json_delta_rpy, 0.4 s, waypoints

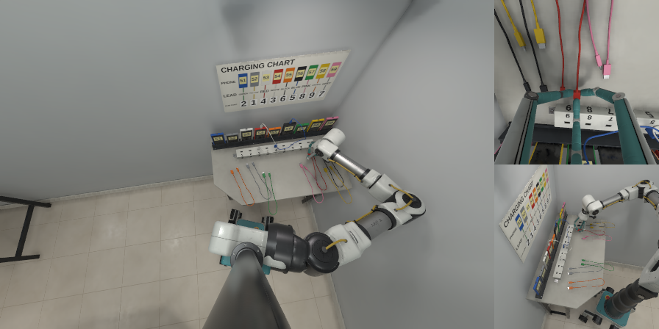R 573 -283 38, 16 8 -98, 6 99 9, 14, tips 0 -13 199, 12 8 199, -11 6 198. Base. Camera 37 2 1080, 35 8 -93, 20 -98 -1

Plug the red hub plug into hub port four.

{"arm": {"position": {"x": 0.6, "y": 0.7, "z": 1.7}, "rotation": {"roll": 0.0, "pitch": 0.1, "yaw": 0.0}, "grip": 0.00, "thumb": {"thumb_x": 0.0, "thumb_y": 7.8, "thumb_z": -2.4}, "index": {"index_x": -10.1, "index_y": -9.8, "index_z": -4.5}, "middle": {"middle_x": 7.0, "middle_y": -3.4, "middle_z": -2.6}}, "base": {"forward": 0.0, "left": 0.1, "turn_left": 0.0}}
